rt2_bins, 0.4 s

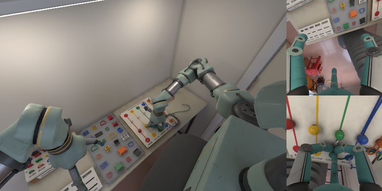R 365 -243 785, 0 1 -100, -50 -86 -1, 3, tips 0 -12 132, 5 5 132, -8 5 132. L 405 171 1070, 0 0 -100, 0 -100 0, 142, tips 0 82 147, 71 -41 147, -71 -41 147. Base. Camera 159 149 1537, 43 -54 -73, -78 -62 -1

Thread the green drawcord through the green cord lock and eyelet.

0 134 126 127 127 129 132 255 128 128 128 128 128 128 128 128 128 128 128 128 128 128 128 0 128 128 128 128 128 128 128 128 128 128 128 128
